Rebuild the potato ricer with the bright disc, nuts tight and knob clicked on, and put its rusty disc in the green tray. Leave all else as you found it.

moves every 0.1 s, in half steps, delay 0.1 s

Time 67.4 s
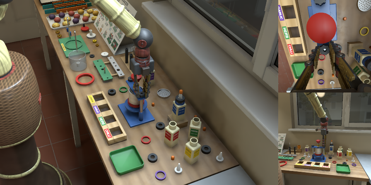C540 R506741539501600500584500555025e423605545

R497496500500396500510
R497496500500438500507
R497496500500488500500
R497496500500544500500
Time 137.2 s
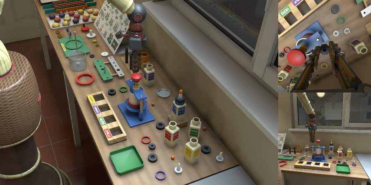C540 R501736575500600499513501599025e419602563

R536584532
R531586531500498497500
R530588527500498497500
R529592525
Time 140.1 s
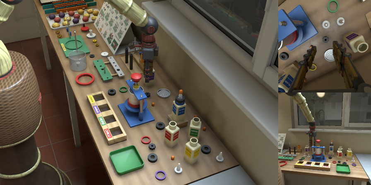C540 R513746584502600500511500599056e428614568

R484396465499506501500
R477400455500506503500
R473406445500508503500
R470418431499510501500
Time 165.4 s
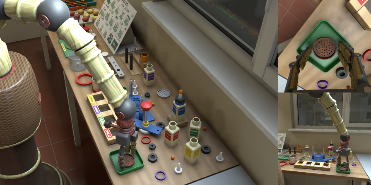C540 R490780478501600500536500593076e427631508

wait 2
R499482501
R499464501
R499432501
R499408507500498500506
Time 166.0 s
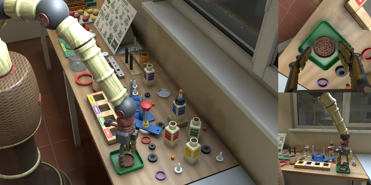C540 R490775478501600500536500593076e425626509

R503396517500494500500
R509396534501490501500
R519404552500484503500
R526414568499478501500
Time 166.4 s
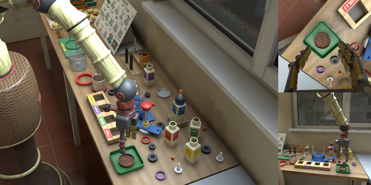C540 R492753482501600500531500595082e419612516

R529430582500474500500
R532442590500472500500
R533456594501468501500
R538464599500466500500
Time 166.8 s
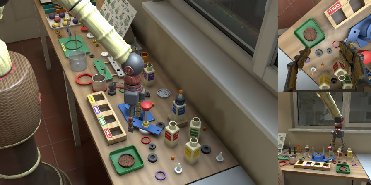C540 R499739500501600499511501599082e419605527

R538476601500466500500
R538482604501466499500
R536490603501466499500
R536496603501466499500
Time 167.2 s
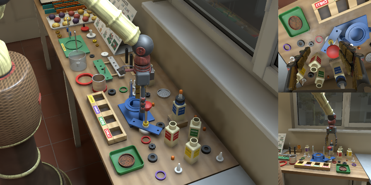C540 R508735522502600499485501599082e422605539

R538502604501466499500
R539508603501466499500
R538514601501466499500
R536518600501468499500
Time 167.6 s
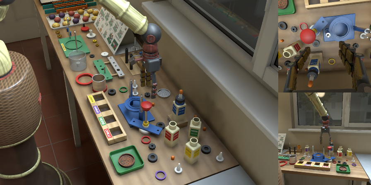C540 R517737545502600499460501591082e428610550

R536522597501468499500
R538528596501468499500
R538536593501468499500
R535544590501468499500
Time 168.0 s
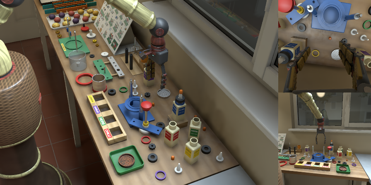C540 R525743567502600500438501579082e435621560

R533552586501470499500
R530560577501474499500
R525568563503478497500
R519572546501484496500
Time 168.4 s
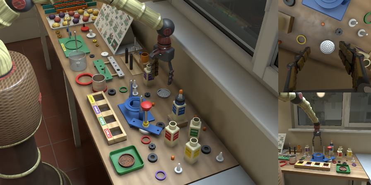C540 R533755586501600500423501564082e441637570

R510558524501492496500
R503536506
R500514497501500499500
hold
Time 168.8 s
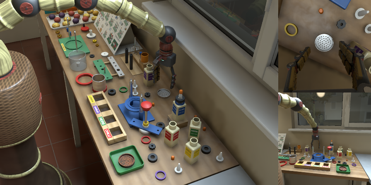C540 R535767591502600500419502559082e444645572

hold
R497496497
hold
hold
R497496494
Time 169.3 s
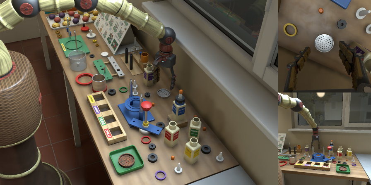C540 R535767591502600500419502559082e444645572

hold
R497496494
hold
hold
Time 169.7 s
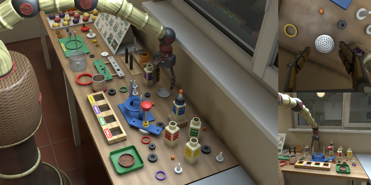C540 R535767590502600500419502559082e444645572

hold
R499506499
R499520499
R500540500501500499500
R500554500
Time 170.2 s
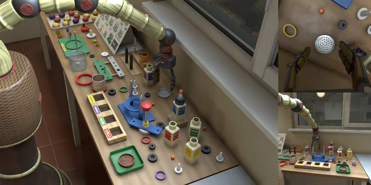C540 R536771590503600500419502559082e445649572

R499546499
R499528496501498499478
R497508497
R494500497
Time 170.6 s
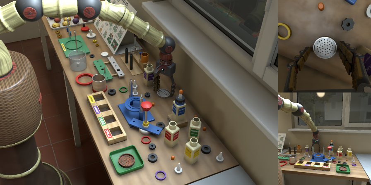C540 R536780590503600501419502559082e446655572

R499494499
hold
hold
hold
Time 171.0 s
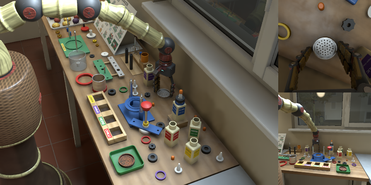C540 R536780591503600501419502558069e446655572

hold
hold
R497482497
R496464496
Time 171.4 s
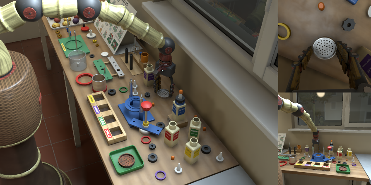C540 R536780590503600501419502558068e446654572

R496438499
R491426497500502500500
R489430492500508500500
R484448485499516501500
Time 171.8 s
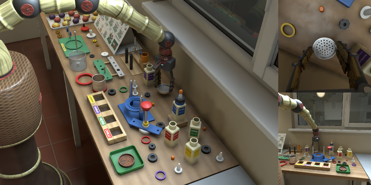C540 R535768590504600501420502560068e443642571

R477466478499528501500
R473476473501534501500
R470484471501538501500
R470486471500538500500
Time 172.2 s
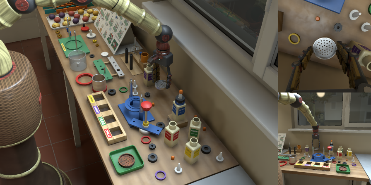C540 R531762585504600501434502575068e440634569

R470488471500538500500
R470488471501538501500
R469492469501538501500
R471494469499538501500
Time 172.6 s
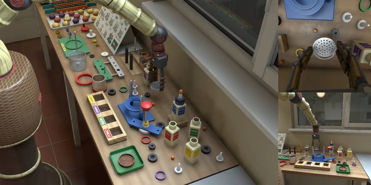C540 R525760579504600500459501591068e437628565

R473492471499536501500
R470494471501536501500
R470494471500538500500
R470494471500538500500
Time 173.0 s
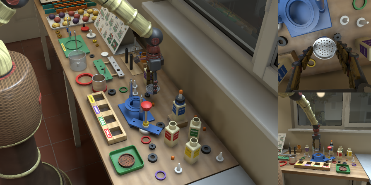C540 R519760573503600500487501599068e434623563

R470496471500538500500
R473496471500538500500
R470498471501538501500
R470496471501538501500
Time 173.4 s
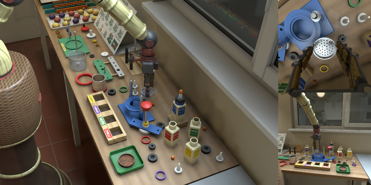C540 R513760567503600499516500599068e431620559

R470496471500536500500
R471496472500536500500
R470498471500538500500
R471498469500538500500
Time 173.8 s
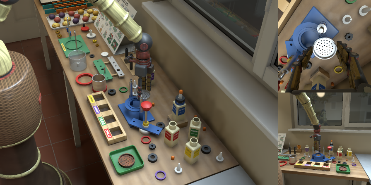C540 R507760561503600499543500590068e429616556

R471498472499538501500
R471500472499536501500
R477498478500530500500
R481498485500522500500
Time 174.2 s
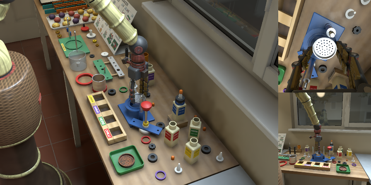C540 R501761555502600498567500575068e427614554

R491496492
R496496496500502500500
hold
hold
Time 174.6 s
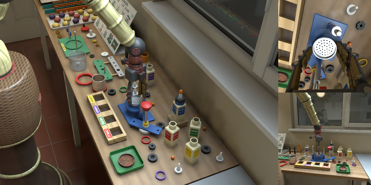C540 R499761554502600498572500570068e426614553

R497496500
hold
R499496501
R497496503
hold
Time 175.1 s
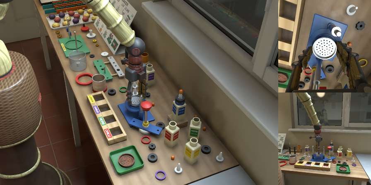C540 R499761554502600498572500570068e426614553

hold
hold
R499504499
R499510499
R499512499
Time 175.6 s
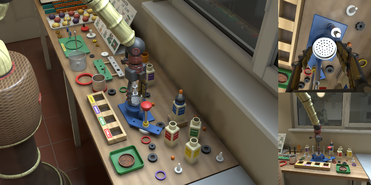C540 R499762554502600498572500570068e427615553

R499508499
R499504499
hold
hold
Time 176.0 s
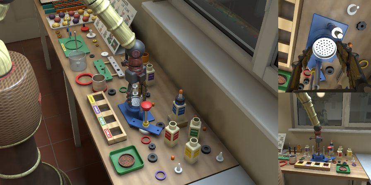C540 R500763554503600498572499570068e428616553

R497494500
R496486499
R497482500
R497482500
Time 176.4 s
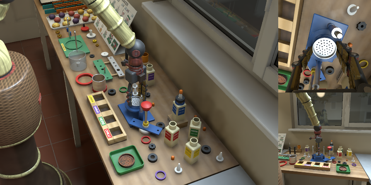C540 R500762554502600498572500570068e427615553

hold
hold
R499496499
hold
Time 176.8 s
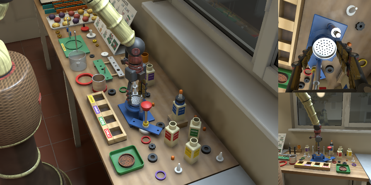C540 R499761554502600498572500570068e427614553

hold
hold
R496496499494502494500
R496498499489502489500
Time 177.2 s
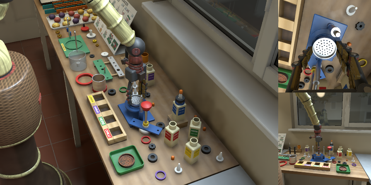C540 R500761554504600496572500569068e426613554

R496502501491500492500
R496508501
R499510499
R500510497
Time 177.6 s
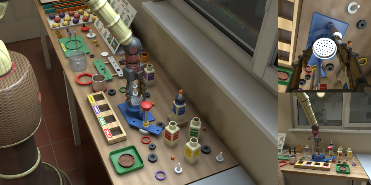C540 R499763554507599493572500569068e426614556

R500504497
hold
hold
Re513500501
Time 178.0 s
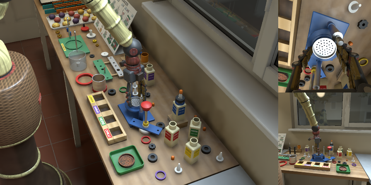C540 R499764554507599493572500569068e426615555

R497498500500500500490
hold
R497498500501500499512
hold
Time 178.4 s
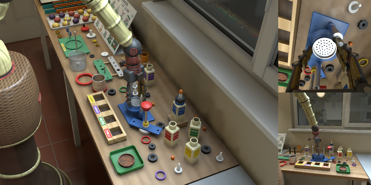C540 R499764554508599493572499569068e426614556

R497498497500500500500
hold
hold
hold
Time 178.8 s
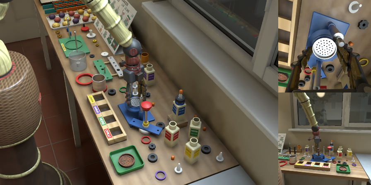C540 R499764554508599493572500569077e427614556

hold
hold
R497494500
R497482500
R497466500500500500512
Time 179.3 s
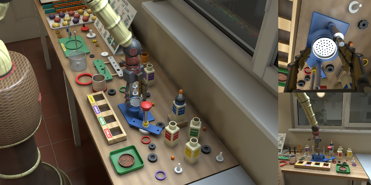C540 R499764554508599493572500569080e426613556

R494440503
R483420511501502501500
R465418530503506503500
R447432549503510503500
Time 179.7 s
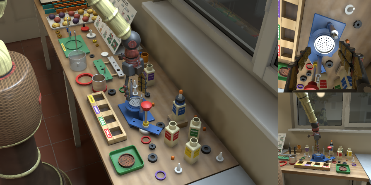C540 R497750556508599493573499568080e418603557

R433456563504514504500
R426476570504516504500
R422496572503516506500
R422508572506516506500
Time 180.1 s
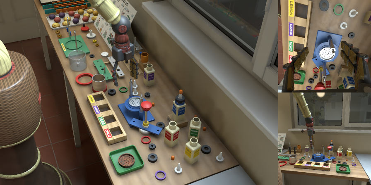C540 R482742570506600495580499560092e408595563

R422516572506516506500
R421522569506516506500
R423528567506516503500
R426532564506514503500
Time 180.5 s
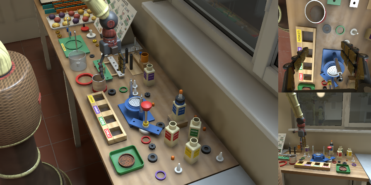C540 R466747586502600498586500550092e403594571

R430536560504514501500
R440538553501512501500
R457530536501508501500
R476522519
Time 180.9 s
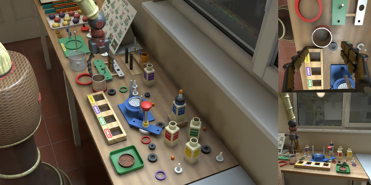C540 R452755599501600499591500542092e402597579

R492510506503502500500
hold
R497496497
hold
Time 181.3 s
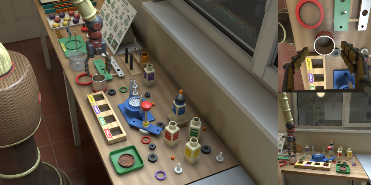C540 R450758601501600500591499541092e402597579

hold
hold
hold
R500496497
hold
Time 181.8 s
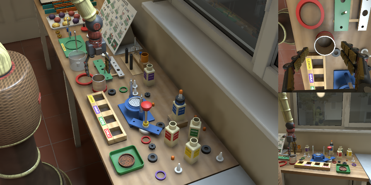C540 R450758601501600500591499541092e402597579

hold
hold
R497510497
R497526497
R499550496
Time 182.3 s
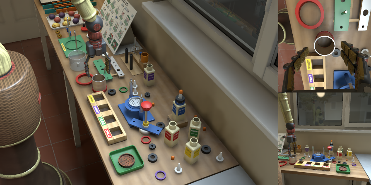C540 R450761601501600500591499541092e404600580

R500568497
R499580499
R499576499
R497556497
